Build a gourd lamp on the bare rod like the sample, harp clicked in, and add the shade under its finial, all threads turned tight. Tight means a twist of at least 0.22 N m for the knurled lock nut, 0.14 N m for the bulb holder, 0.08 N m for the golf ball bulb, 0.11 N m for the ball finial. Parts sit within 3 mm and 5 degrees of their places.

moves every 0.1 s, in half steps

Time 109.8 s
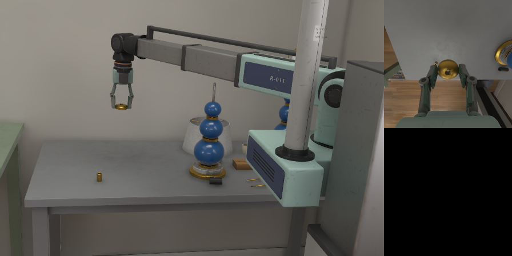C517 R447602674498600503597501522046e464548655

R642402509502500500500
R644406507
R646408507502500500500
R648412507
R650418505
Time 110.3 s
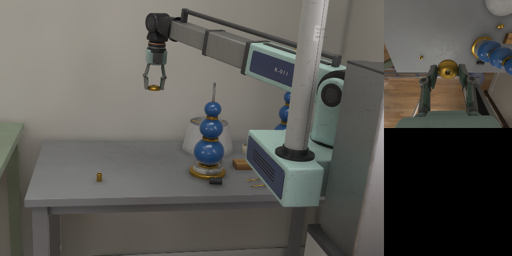C517 R476583676497600504597502522046e492531655

R652424506500502498500
R656432504500504498500
R660444506498504498500
R664454506496506496500
R662474508494508496500
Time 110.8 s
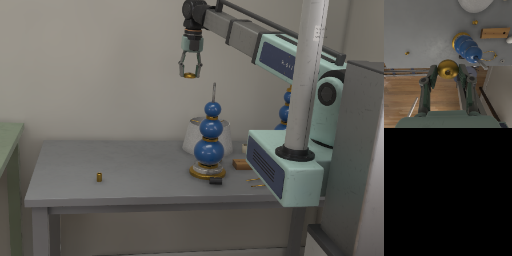C517 R509571677498600503598501520046e520520655

R650490509494510496500
R620508509496510498500
R586518508496508498500
R550518505498506498500
hold
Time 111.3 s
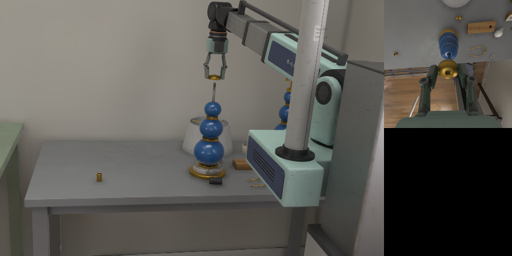C517 R529572679500600500599500514046e540520657

hold
hold
hold
R500508500
R500518500
R500526500
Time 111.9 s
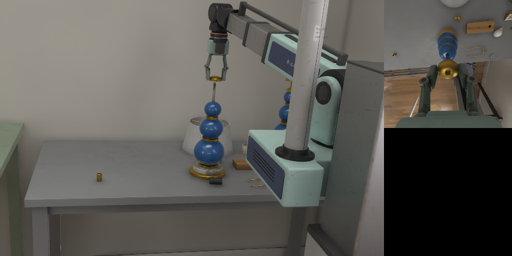C517 R529574679500600500599500513046e541522657

R500530500
R500544500
R500564500
R500578500
R500582500
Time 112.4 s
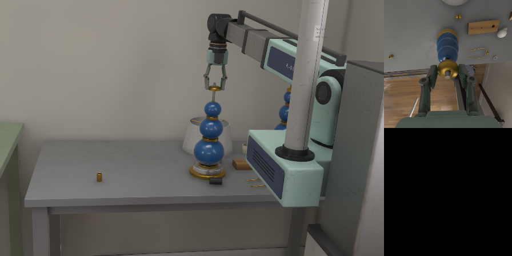C517 R529584679500600500599500513046e541531657

R502572500
R502554500500500500500
R502530500
hold
hold
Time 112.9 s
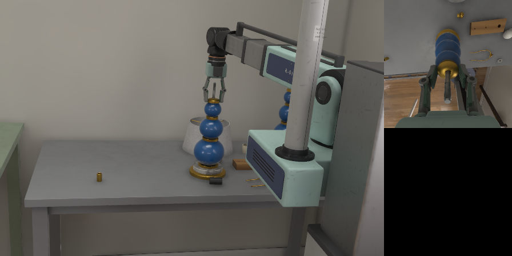C517 R529594679500600500599500513046e541539657

hold
R502502500500500500517
hold
hold
hold
hold
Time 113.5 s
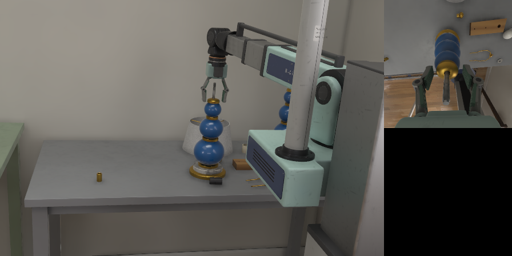C517 R530595679500600500599500513063e541540657

hold
R498490500
R498472500
R500452500
R500438500
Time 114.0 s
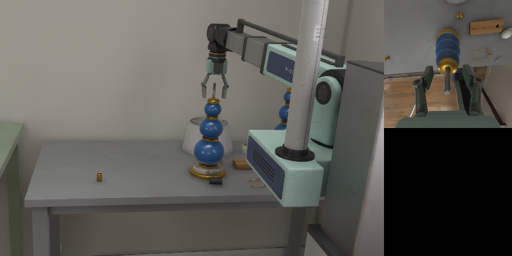C517 R529590679500600500599500513063e541537657

R500428502
R500422500
R486418496506502502496
R462418485516508506500
R427440470522508511485
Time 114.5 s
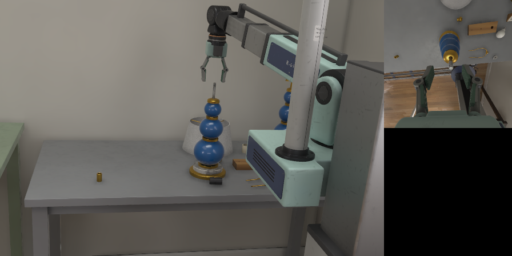C517 R526574678498600505599501511054e540523655

R391478451522506513500
R367522441516502512493
R357558437508498508500
R359580439502496506497
R363592441498494502500
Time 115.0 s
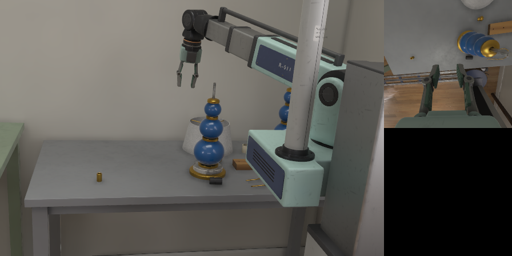C517 R500581666492599513599506511038e522527640

R365602445496494502500
R367606447494492500500
R371610451494492498500
R373612453492492498500
R373616457494494496500
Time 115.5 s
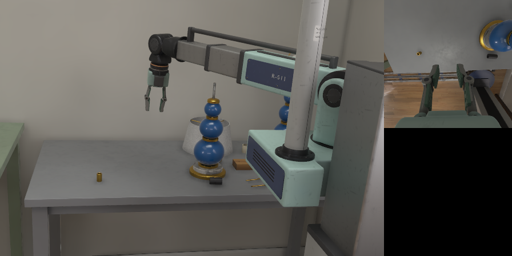C517 R473603656493599509599506516038e498545634

R375618459492494496500
R377620463494496496500
R379622465494496496500
R379624467494496496500
R381628469494496496500
